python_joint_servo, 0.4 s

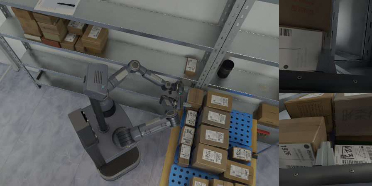R joints 7 76 29 86 34 -90 133, 670 -176 942, 79 -57 -22, -59 -80 -4, 0. L joints 10 84 44 66 11 -25 -77, 763 -47 946, 86 -40 -33, 42 91 0, 0. Torso joints 577. Base. Camera -127 -630 2583, 27 41 -87, 86 -51 2
right.servo_j([0.123, 1.328, 0.501, 1.499, 0.586, -1.564, 2.317])
right.gripper.move(0.000)
left.servo_j([0.167, 1.459, 0.760, 1.158, 0.189, -0.440, -1.347])
left.gripper.move(0.000)
torso.move(0.577)
base.move(0.000, 0.000, 0.000)

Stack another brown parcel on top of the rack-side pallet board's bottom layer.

right.servo_j([0.149, 1.298, 0.503, 1.559, 0.575, -1.557, 2.337])
left.servo_j([0.179, 1.446, 0.752, 1.137, 0.186, -0.367, -1.348])
base.move(0.000, 0.000, -0.001)
